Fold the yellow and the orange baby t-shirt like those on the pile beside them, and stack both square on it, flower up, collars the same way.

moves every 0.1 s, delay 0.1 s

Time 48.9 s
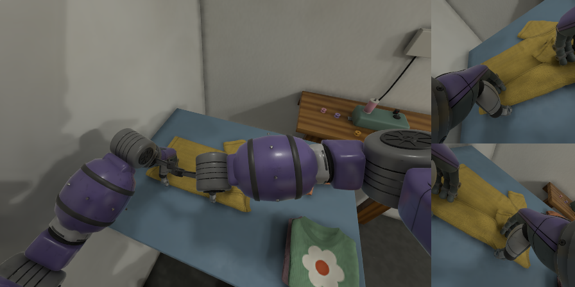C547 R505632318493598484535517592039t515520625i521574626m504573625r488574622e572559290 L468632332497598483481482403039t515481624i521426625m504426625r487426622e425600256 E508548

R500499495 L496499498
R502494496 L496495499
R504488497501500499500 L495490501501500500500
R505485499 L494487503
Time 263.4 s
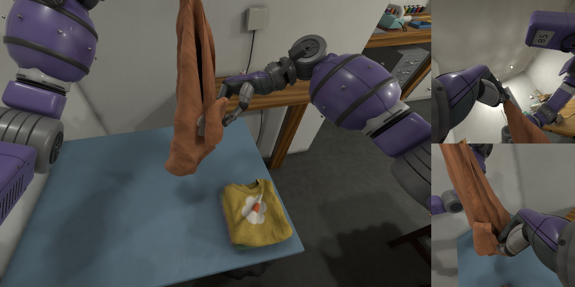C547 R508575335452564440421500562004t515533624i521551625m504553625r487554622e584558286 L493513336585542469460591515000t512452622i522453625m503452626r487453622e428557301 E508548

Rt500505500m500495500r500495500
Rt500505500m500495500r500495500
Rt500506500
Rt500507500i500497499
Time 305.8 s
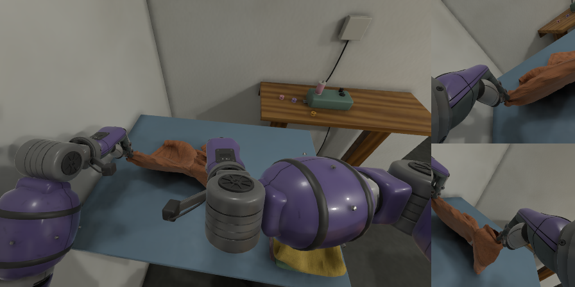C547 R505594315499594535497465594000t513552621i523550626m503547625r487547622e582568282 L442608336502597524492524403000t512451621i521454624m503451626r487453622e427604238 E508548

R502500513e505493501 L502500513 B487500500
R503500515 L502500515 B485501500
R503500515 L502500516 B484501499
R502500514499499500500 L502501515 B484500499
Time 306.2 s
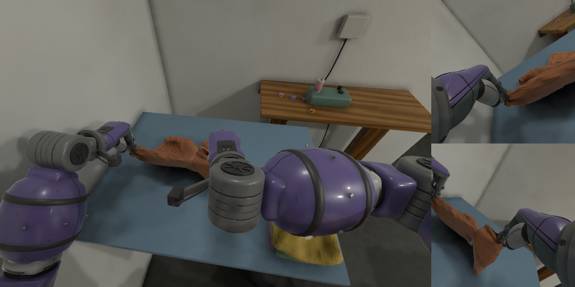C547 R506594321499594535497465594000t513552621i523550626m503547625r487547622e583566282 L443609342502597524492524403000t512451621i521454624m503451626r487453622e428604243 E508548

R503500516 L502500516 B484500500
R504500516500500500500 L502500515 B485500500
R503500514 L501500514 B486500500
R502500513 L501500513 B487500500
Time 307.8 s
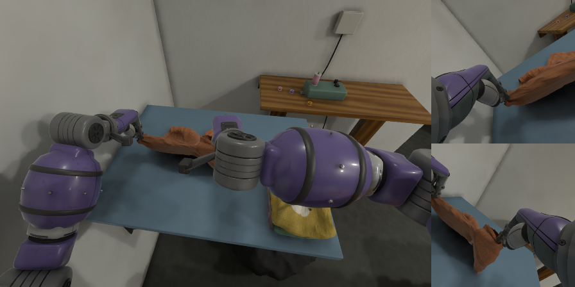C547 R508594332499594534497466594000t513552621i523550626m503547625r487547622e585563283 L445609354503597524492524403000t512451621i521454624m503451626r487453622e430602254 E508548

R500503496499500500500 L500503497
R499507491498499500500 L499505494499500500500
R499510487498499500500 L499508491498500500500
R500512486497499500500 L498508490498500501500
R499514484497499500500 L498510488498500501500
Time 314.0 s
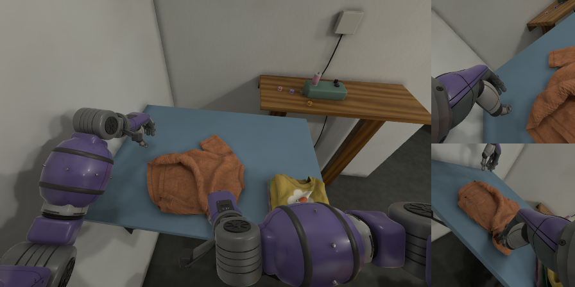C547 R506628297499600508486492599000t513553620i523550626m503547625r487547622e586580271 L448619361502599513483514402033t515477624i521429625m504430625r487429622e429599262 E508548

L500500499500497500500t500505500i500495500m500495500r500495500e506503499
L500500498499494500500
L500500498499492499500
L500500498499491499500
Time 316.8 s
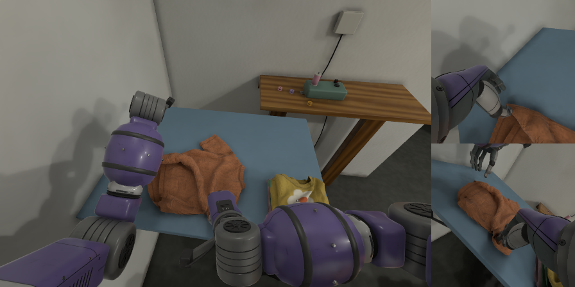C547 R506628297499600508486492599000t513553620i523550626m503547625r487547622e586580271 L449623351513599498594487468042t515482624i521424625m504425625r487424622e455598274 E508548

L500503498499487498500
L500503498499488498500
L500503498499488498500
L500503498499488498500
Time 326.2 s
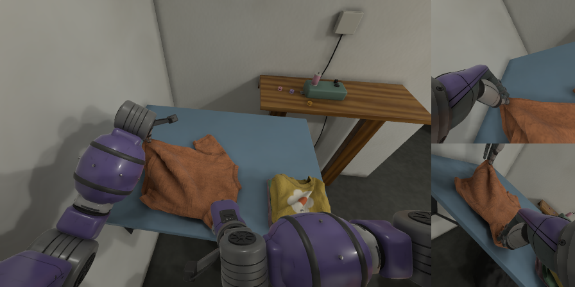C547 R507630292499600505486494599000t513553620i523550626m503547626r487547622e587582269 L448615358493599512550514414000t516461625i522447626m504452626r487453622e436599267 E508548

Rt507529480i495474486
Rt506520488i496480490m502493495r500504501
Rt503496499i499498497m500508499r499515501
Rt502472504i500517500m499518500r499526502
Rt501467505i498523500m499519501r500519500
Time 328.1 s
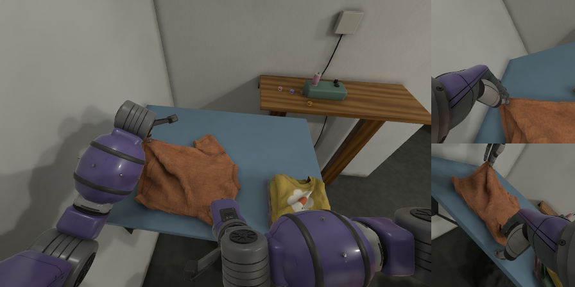C547 R507627292499600506484494598037t515521624i521573625m504572625r487573622e588580270 L448615358493599512550514414000t516461625i522447626m504452626r487453622e437599267 E508548

R499485501501497500500 L500501501499501500500
R499485501501496500500 L500500502499503500500
R498487502502495500500 L499499503498504500500
R498490502502494501500 L499499503497504499500
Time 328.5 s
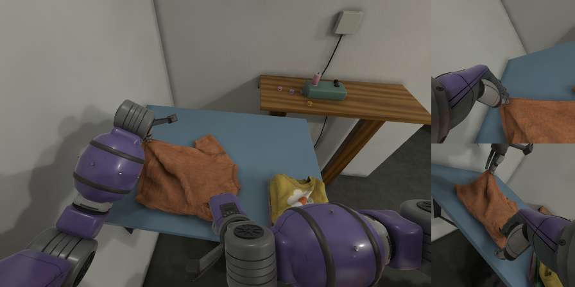C547 R507621293498600508478492597037t515521624i521573625m504572625r487573622e589577271 L448615359493599511547512412000t516461625i522447626m504452626r487453622e436599267 E508548

R497492503501493501500 L499499504497505499500
R496493504501492500500 L499499504497506499500
R493494505501491500500e502489508 L499499504496506499500
R490494507501489501500 L498499505495507499500
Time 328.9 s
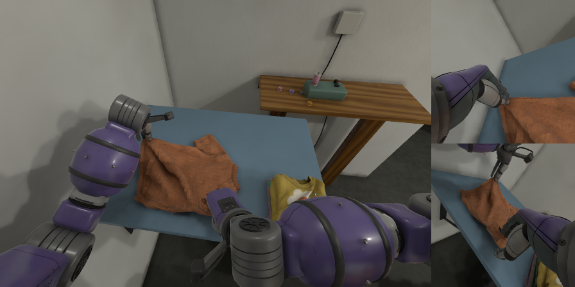C547 R505618294497599510467490594037t515521624i521573625m504572625r487573622e591574273 L448615360496600506540507409000t516461625i522447626m504452626r487453622e434597270 E508548

R488495508500489501500 L499499505495507499500
R486494510500489501500 L499500505495508498500
R484495511501489501500 L499500505495508498500
R483495511501488501500 L498499506495508499500
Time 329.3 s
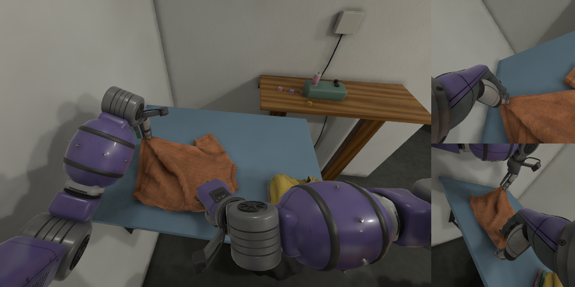C547 R499616298494599509453489587037t515521624i521573625m504572625r487573622e590570277 L448615362498600499529499404000t516461625i522447626m504452626r487453622e433594273 E508548

R482496512501488500500 L499499506495508499500
R480496513501488501500 L499499506495508498500
R480497513501489501500e490489512 L499500505495507498500
R480497512501488501500 L499499505496507499500
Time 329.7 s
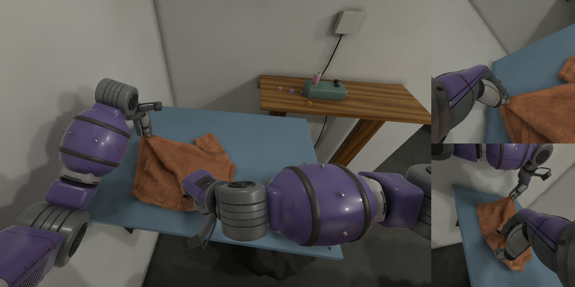C547 R491615303492599510439488578037t515521624i521573625m504572625r487573622e586566281 L447615364499600491519492402000t516461625i522447626m504453626r487453622e432591277 E508548

R480498512501488501500 L499499505496508499500
R481499512501488501500 L498499505496507499500
R482500512500488500500 L498499505496506499500
R483500511499488499500 L499499504496506499500
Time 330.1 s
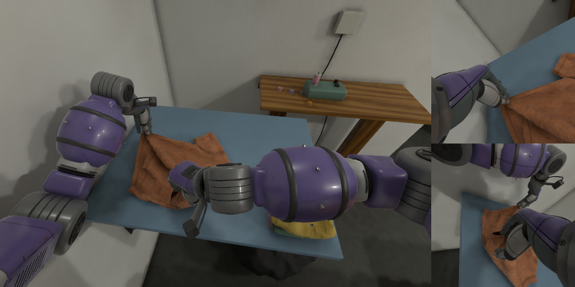C547 R483614308490599509426487566037t515521624i521573625m504572625r487573622e581562286 L447614366499599486509486401000t516461625i522447626m504453626r487453622e431588281 E508548

R484501511499489498500 L500500504496506499500
R484502511499489498500 L500500503497505499500
R484503510499489498500e483485511 L500500503497504499500
R485503509499490499500e483485511 L499500502497504499500
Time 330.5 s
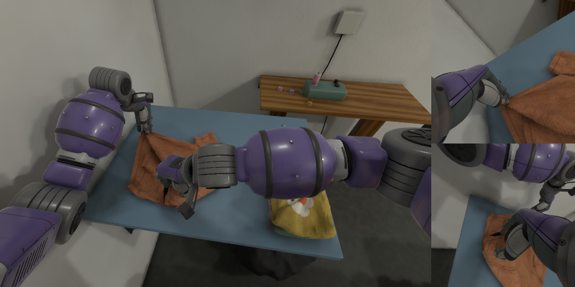C547 R476615312492600506416490553037t515521624i521573625m504572625r487573622e575556290 L447614367500598481501481402000t516461625i522447626m504453626r487453622e431585284 E508548

R485503510499490499500e482487509
R486505509499490498500e482489508 L500500501
R486504509499491498500e481489507
R487506508499492498500e481491506
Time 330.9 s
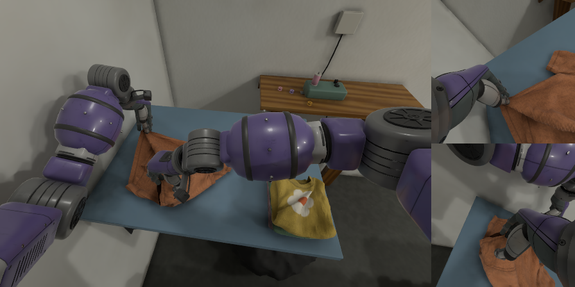C547 R470617316494600503409493541037t515521624i521573625m504572625r487573622e567551294 L447614368500598479499479402000t516461625i522448626m504453626r487453622e432584285 E508548

R487504508500492499500
R488505507500492499500
R490505507499493499500
R491504506499494499500
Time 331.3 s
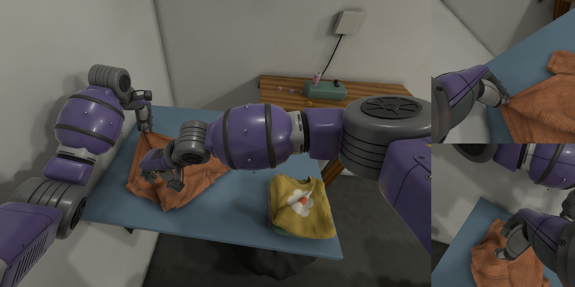C547 R465619319495600502405495530037t515521624i521573625m504573625r487573622e560549295 L447614368500598479499479402000t516461625i522448626m504453626r487453622e432584285 E508548

R492504505500495499500
R492504505500495499500
R495502503
R498501501
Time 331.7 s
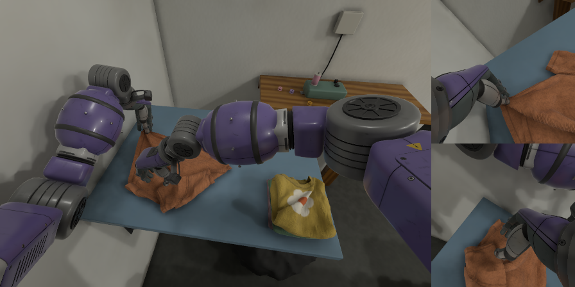C547 R462620321497600501403497524037t515521624i521573625m504573625r487573622e555549296 L447614368500598479499479402000t516461625i522448626m504453626r487453622e432584285 E508548

hold
R500500500
hold
R502497500500501500500e503495501
R506494500500502501500e507492501
R510492500500504501500
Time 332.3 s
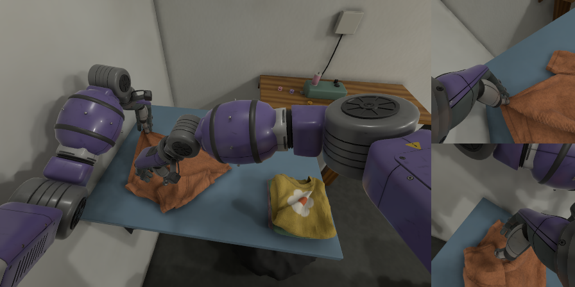C547 R463619321496600501403496525037t515521624i521573625m504573625r487573622e556548296 L447614368500598479499479402000t516461625i522448626m504453626r487453622e432584285 E508548

R511490501500505501500
R512490500500505501500 L500501499
R512488501501506502500
R514488502501506502500 L500501501
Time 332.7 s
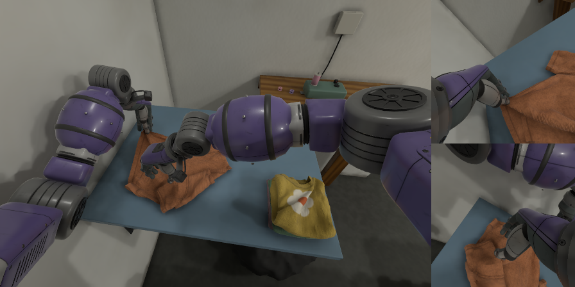C547 R468615322494600502406494533037t515521624i521573625m504573625r487573622e563545296 L447614368500598479499479402000t516461625i522448626m504453626r487453622e432584285 E508548

R515488502501507501500 L501502503501501500500
R517488502500507501500 L501502504
R517488502500507502500 L501502505502500500500
R518488504501508502500 L501503505502500500500
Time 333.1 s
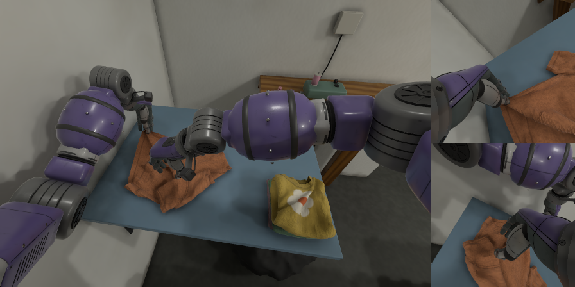C547 R475610323492600503410491542037t515521624i521573625m504573625r487573622e571544294 L447615369500598481498481402000t516461625i522448626m504453626r487453622e432584285 E508548

R520489504501509502500 L502504505502500500500
R520490505501509501500 L501504506502500500500
R521491505501509501500e519497494 L501504507503500500500
R522491506501510501500e518497494 L501505507503501500500
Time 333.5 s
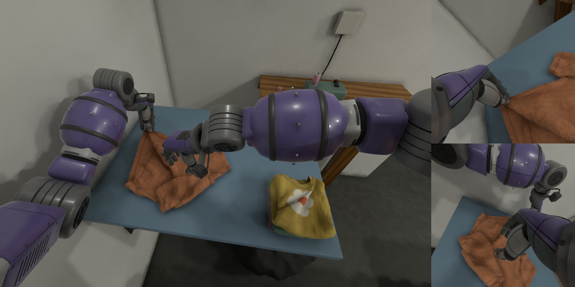C547 R483605325491599506416489553037t515521624i521573625m504573625r487573622e579543292 L447617372500599484498484401000t516461625i522447626m504453626r487453622e433584285 E508548

R524491507501511501500 L502506506503501500500
R524490508501511501500 L503505507503500500500
R526491509501511501500 L502506507503500500500
R526492510501511501500 L502507507503501500500
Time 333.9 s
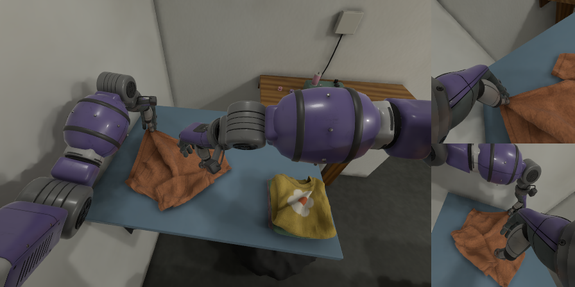C547 R493601328490599509426486566037t515521624i521573625m504573625r487573622e588543288 L448619375500599488498488401000t516461625i522447626m504453626r487453622e434585285 E508548

R526493511501512501500 L502507507503501500500
R524494512501512501500 L503507507503500500500
R523495513501511501500 L503507507503500500500
R522496513501510501500e511498493 L502508506503501500500
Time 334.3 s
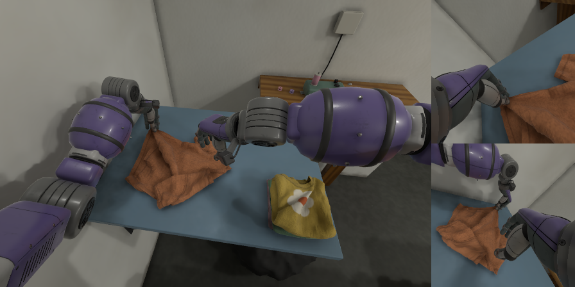C547 R503599333490599512438484577037t515521624i521573625m504573625r487573622e594544284 L449622378500600492497492400000t516461625i522447626m504453626r487453622e435585286 E508548

R522497513501511501500e510498494 L502508505504501500500
R519498513501510500500 L502508505504501500500
R518500514500510500500 L502508505503501500500
R517500515500510500500 L502507506503501499500
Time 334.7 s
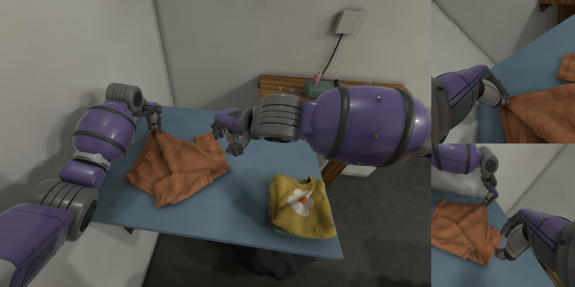C547 R512597339491599515450483585037t515521624i521573625m504573625r487573622e598543282 L450625380499600497495497400000t516461625i522447626m504453626r487453622e436586285 E508548

R517501515500509500500 L502508505503501499500
R515500514501508500500 L502508504503500500500
R514500514500508500500 L502508504503500500500
R513500514500508500500 L502507504503501500500
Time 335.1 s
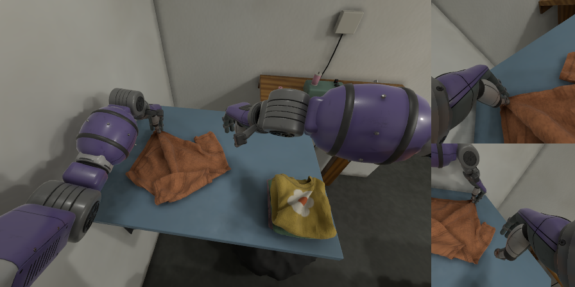C547 R518598345493598516461483591037t515521624i521573625m504573625r487573622e599544281 L451628382500600501495501400000t516461625i522447626m504453626r487453622e437587285 E508548

R512500514500507500500 L501506504
R510500512500506500500 L501506503502501500500
R509500511500506500500 L501505503502500500500
R508500510500505500500e498497502 L501505502502500500500
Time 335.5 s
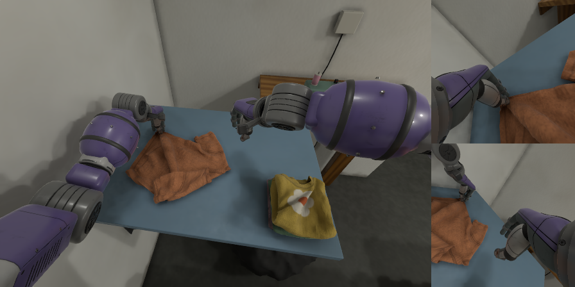C547 R523597350494599516470483594037t515521624i521573625m504573625r487573622e598544281 L451631384500600504493504400000t516461625i522447626m504453626r487453622e438587284 E508548

R507500510500505500500 L501504502
R505500506 L500503501501501500500
R502500503
hold
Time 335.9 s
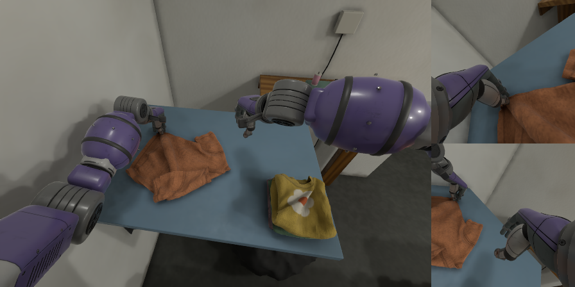C547 R525598353495599516474483595037t515521624i521573625m504573625r487573622e598544282 L452632384500600505493505400000t516461625i522447626m504453626r487453622e438587284 E508548

L500500500
Li497527485
Lt504464480i498520490m500506494r500495500
Lt500490494i499500497m499490499r500489500
Lt499515499i500486499m500476500r499479500
Lt499522500i501480499m500477501r500478500
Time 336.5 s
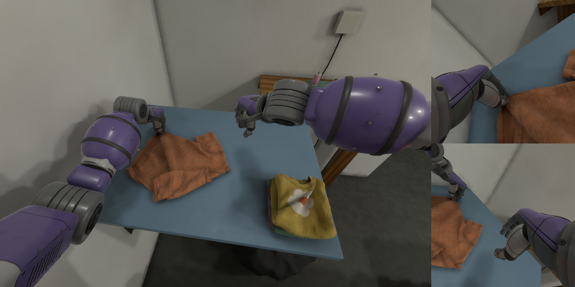C547 R525598353495599516474483595037t515521624i521573625m504573625r487573622e598544282 L452632384500600505493505400001t516460623i520443625m503444624r487442622e438587284 E508548

Lt499524501i501479500m501482501r501485500
Lt500512500i500490500r501492500
Lt500503500
Lt500499500
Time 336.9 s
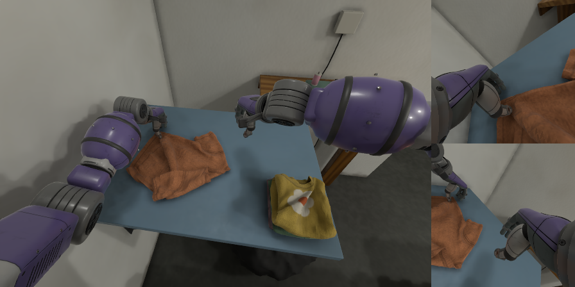C547 R525598353495599516474483595037t515521624i521573625m504573625r487573622e598544282 L452632384500600505493505400040t515481624i521425625m504426625r488426622e438587284 E508548

Li500501501
Lm500501500
Li500501500
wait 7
L500497500
L500494500
L500490500
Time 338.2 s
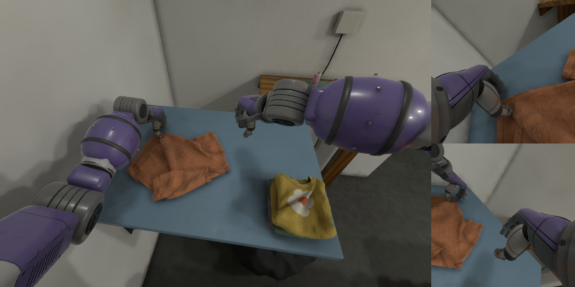C547 R525598353495599516474483595037t515521624i521573625m504573625r487573622e598544282 L452631384500600505493505400039t515480624i521427625m504427625r488426622e438587284 E508548

L500488500
L500486500
L500486500
L499487498
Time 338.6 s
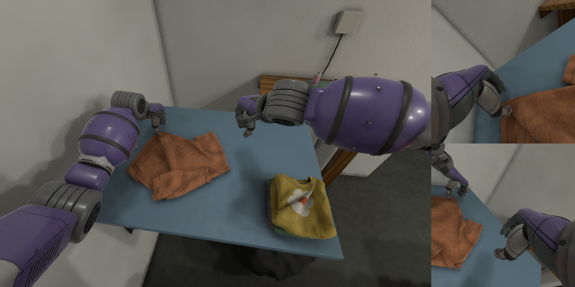C547 R525598353495599516474483595037t515521624i521573625m504573625r487573622e598544282 L452626384500600505493505400039t515480624i521427625m504427625r488426622e437587285 E508548

L498488496500501500500
L498489493500502500500
L498490491500502500500
L497492491
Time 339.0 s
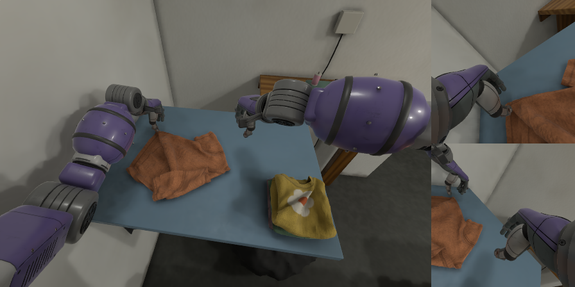C547 R525598353495599516474483595037t515521624i521573625m504573625r487573622e598544282 L451622383500600506491506401039t515480624i521427625m504427625r488426622e435587284 E508548

L497494492499501500500
L498496495
L500498498
hold
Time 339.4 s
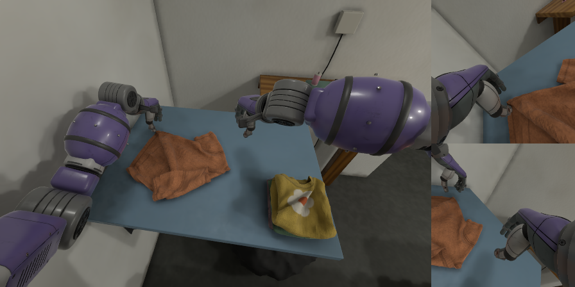C547 R525598353495599516474483595037t515521624i521573625m504573625r487573622e598544282 L450619379500600505490505401039t515480624i521427625m504427625r488426622e433588282 E508548

hold
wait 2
Le504501499
Le512505499
Le519507499
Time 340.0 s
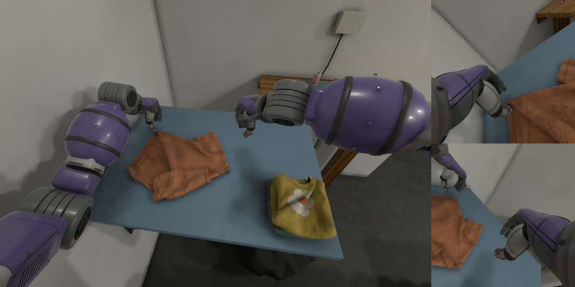C547 R525598353495599516474483595037t515521624i521573625m504573625r487573622e598544282 L450619380500600505490505401039t515480624i521427625m504427625r488426622e435589282 E508548

L500501500500500500500e518507499
Le511503500
hold
hold
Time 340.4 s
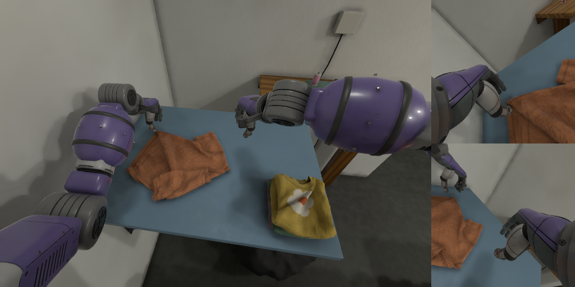C547 R525598353495599516474483595037t515521624i521573625m504573625r487573622e598544282 L450619380501600505490505401039t515480624i521427625m504427625r488426622e440590282 E508548

hold
R499501499
R496502498500498499500 L499500499
R492503496500496499500 L499499498
R489503494500495500500 L498499498499500500500
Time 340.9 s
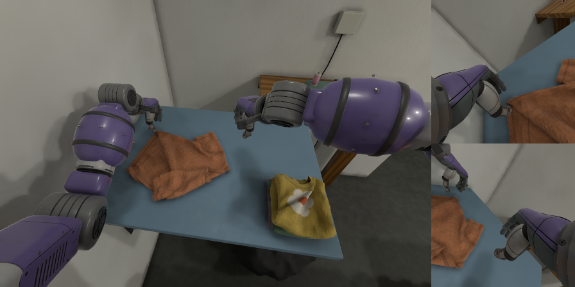C547 R523598352495599516472483594037t515521624i521573625m504573625r487573622e597544282 L450619379500600505490505401039t515480624i521427625m504427625r488426622e440590281 E508548

R487504493500494500500 L498499498
R485505492499493500500 L498499497498500500500
R484506492499492500500 L498499497
R483506492499492500500 L498498497499501500500
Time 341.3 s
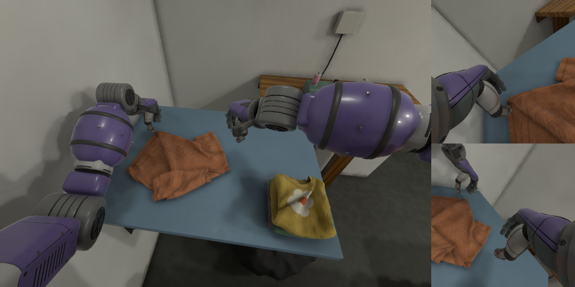C547 R517600349494599515462484591037t515521624i521573625m504573625r487573622e595545283 L449618378500600503490503401039t515480624i521427625m504427625r488426622e439590282 E508548

R482507491499491500500 L498499497498501500500
R480507490499491500500 L498499496
R479508490500490499500e491500506 L498498496498500500500
R478508490500489499500e489499507 L497498496498500501500
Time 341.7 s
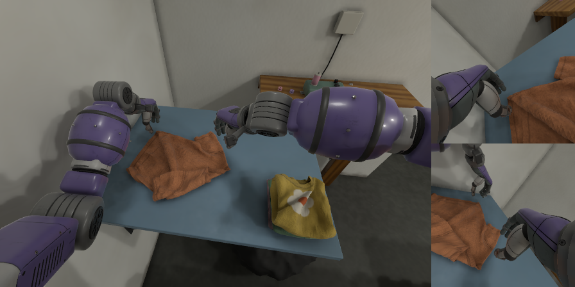C547 R509604345493599513451485586037t515521624i521573625m504573625r487573622e592546285 L448618376500600501489501401039t515480624i521427625m504427625r488426622e438590281 E508548

R477508491499489500500 L497498496498500501500
R476508491498489500500 L497498496498500500500
R476509491498489499500 L497499496498500500500
R475508491499489498500 L497498496498500500500
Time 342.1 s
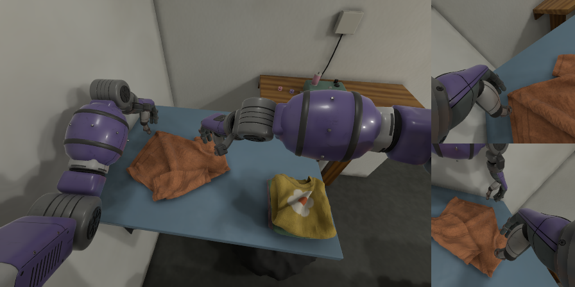C547 R499607341492599510437487577037t515521624i521573625m504573625r487573622e586546288 L447617375500600498489498401039t515480624i521427625m504427625r488426622e437590281 E508548

R476509491498489498500 L497498496498500500500
R476509492498489498500 L497499496498500500500
R476509493498489498500e478495509 L497499496498501501500
R476509492498490497500 L498499496498501500500
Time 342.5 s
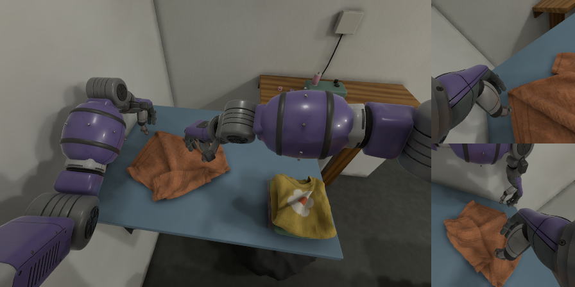C547 R489611337494600506426491566037t515521624i521573625m504573625r487573622e578546292 L446617373499600495489495401039t515480624i521427625m504427625r488426622e436590281 E508548

R476507493498490498500 L498498496498500500500
R477508493498490498500 L497499495498500500500
R479507494499490498500 L497498496498500500500
R481507495499492498500 L498499497
